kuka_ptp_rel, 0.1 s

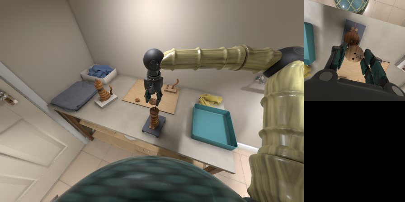R joints 106 31 89 124 104 88 -68, 534 25 242, 1 0 -100, 33 95 1, 49. Torso joints 608. Base. Head 4 46. Camera 130 5 657, 69 5 -72, 7 -100 0

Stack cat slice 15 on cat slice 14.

PTP_REL {A1 0.06, A2 0.30, A3 -0.08, A4 1.05, A5 -0.04, A6 -0.26, A7 0.71}
GRIP(39.8)
